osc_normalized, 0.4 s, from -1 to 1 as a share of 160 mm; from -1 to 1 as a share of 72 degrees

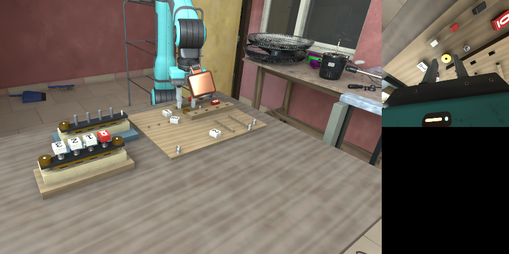R 477 -322 41, 0 0 -100, 60 80 -1, 37. Camera 1017 -971 402, -55 69 -47, 77 64 5

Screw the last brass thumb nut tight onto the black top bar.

[0.016, 0.002, -0.105, 0.000, 0.000, 0.000, 0.32]
